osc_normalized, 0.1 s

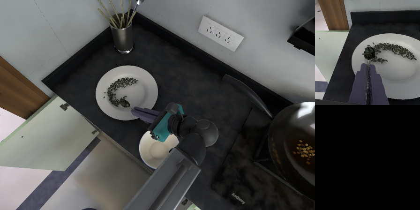R 799 158 96, -9 84 -53, 98 0 -18, 5. Camera 642 -8 676, 36 19 -91, 59 -81 7

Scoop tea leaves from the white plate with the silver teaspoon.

[-0.030, -0.118, 0.010, 0.000, 0.000, 0.000, 1.00]
